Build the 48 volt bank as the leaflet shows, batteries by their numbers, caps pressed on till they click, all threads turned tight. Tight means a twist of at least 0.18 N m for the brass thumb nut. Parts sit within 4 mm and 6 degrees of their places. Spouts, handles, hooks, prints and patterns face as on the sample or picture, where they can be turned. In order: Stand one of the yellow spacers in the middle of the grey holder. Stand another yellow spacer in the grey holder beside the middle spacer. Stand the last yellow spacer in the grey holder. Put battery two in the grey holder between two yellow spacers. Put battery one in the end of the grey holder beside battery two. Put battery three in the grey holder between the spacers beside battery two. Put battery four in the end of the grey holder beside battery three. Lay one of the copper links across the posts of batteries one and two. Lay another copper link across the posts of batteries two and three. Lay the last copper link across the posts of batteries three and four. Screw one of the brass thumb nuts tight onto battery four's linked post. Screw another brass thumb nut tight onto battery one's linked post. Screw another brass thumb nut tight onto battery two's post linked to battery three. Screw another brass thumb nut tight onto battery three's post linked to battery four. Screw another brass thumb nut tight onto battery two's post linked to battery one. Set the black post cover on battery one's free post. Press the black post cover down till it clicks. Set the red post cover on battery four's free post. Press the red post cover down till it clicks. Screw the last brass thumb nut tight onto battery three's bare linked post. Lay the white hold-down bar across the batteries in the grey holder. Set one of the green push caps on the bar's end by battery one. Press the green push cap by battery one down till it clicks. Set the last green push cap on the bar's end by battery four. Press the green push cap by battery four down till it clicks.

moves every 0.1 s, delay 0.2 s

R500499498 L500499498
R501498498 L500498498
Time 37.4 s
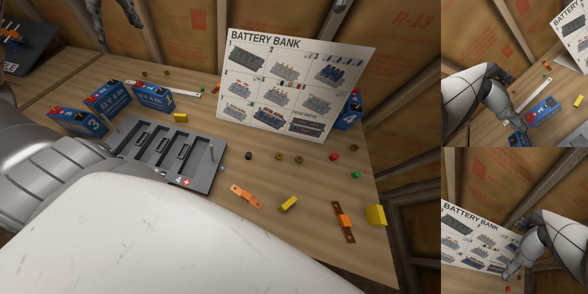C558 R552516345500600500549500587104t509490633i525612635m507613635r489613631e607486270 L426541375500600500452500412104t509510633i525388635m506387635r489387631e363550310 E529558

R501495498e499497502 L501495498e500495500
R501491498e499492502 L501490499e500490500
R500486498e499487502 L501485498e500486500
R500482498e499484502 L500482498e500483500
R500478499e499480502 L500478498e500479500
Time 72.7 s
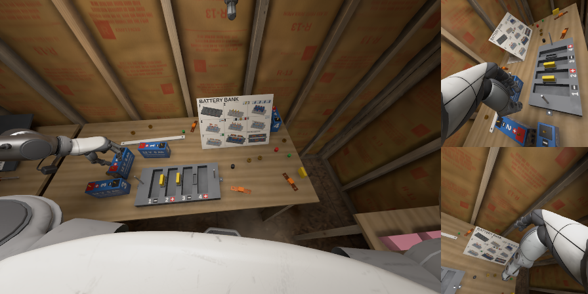C555 R502517357500600500509500600104t509490633i526612635m507613635r489544572e582487310 L383624323500600501433501426022t515469634i525431636m507430635r489457571e348513244 E505555

L463464503499483501500
L465466503500483501500
L471471502500486500500
L479479501500490500500
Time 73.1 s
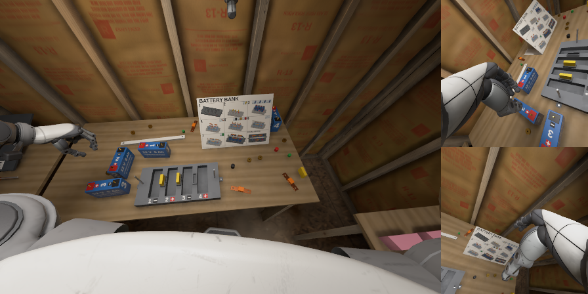C555 R502517357500600499509501600104t509490633i526612635m507613635r489544572e582487310 L369610325500600500450500413022t515469634i525431636m507430635r489457571e350509234 E505555

L488487500500494501500
hold
hold
hold
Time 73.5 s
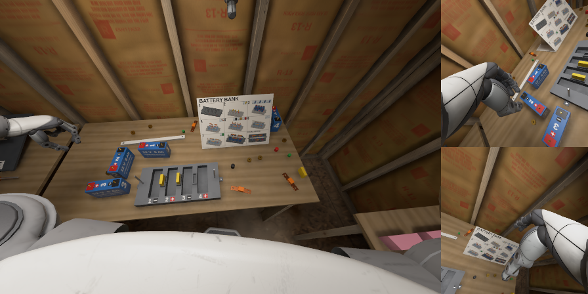C555 R502517357500600500509500600104t509490633i526612635m507613635r489544572e582487310 L361603326500600500462500407022t515469634i525431636m507430635r489457571e352507228 E505555

hold
hold
L503499498
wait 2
L502498499
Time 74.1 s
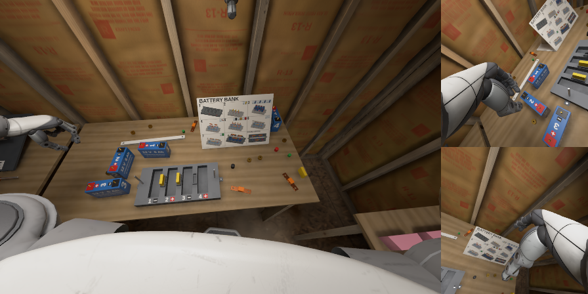C555 R502517357500600500509500600104t509490633i526612635m507613635r489544572e582487310 L361603326500600500462500408022t515469634i525431636m507430635r489457571e352506228 E505555

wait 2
R500500498500500501500
R497502496499499503500
R493505494497498506500e502505503
R488508491494497510500e504508504
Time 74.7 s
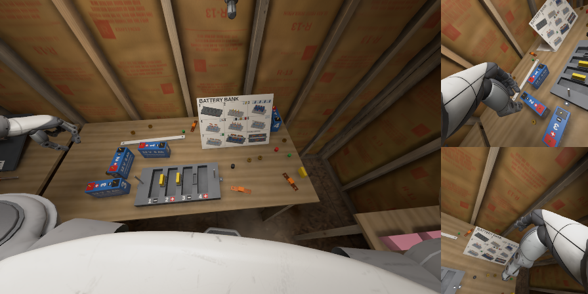C555 R501517357499600499509501600104t509490633i526612635m507613635r489544572e582487310 L362603326500600500462500408022t515469634i525431636m507430635r489457571e352506228 E505555

R483510488492497515500e506512506
R478510484489496520500e509517507
R474508480486497524500e511520508
R471504477483498528500e512523508
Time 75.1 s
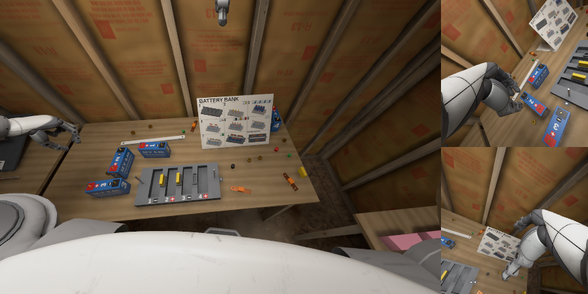C555 R496521354487599492505509599104t509490633i526612635m507613635r489544572e584490311 L362603326500600500462500408022t515469634i525431636m507430635r489457571e353506228 E505555

R469497473479499532500e514526508
R470488472475501536500e517531508
R474477474471504540500e519535508
R480466479466506542500e520538506 Le498504501
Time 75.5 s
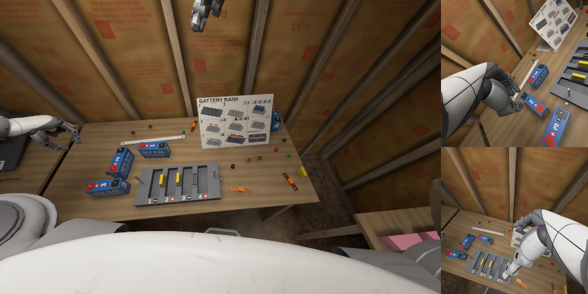C555 R482522344452582469494532595104t509490633i526612635m507613635r489544572e589498314 L362603326500600500462500408022t515469634i525431636m507430635r489457571e352506228 E505555

R489456489461509544500e521542505
R500447503456513545500e521543503
R514444521450516545500e523544500
R530448540445517545500e523548498
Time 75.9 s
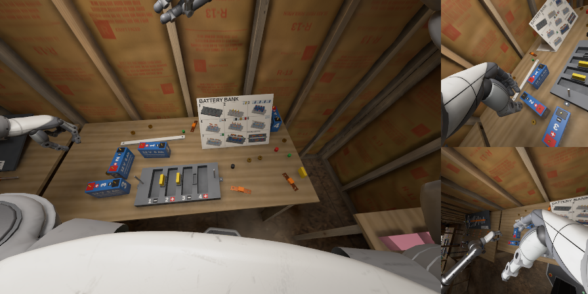C555 R470503335414513451470566569104t509490633i526612635m507613635r489544572e600516316 L362603326500600500462500408022t515469634i525431636m507430635r489457571e352507228 E505555

R546461560440519545500e523549495
R557482575434520543500e520549493 L501499499
R561510582428518540500e518549491
R558540579423515538500
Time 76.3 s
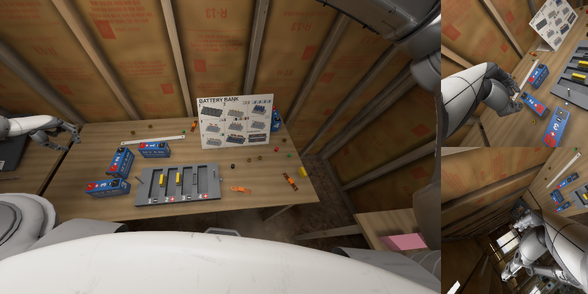C555 R481483352420442488441576528104t509490633i526612635m506613635r489544572e607529315 L362603326500600500462500408022t515469634i525431636m507430635r489457571e352507228 E505555

R551570571419513536500
R544597557418511534500
R537617538418512532500e509542488
R530630515418513529500e509540486
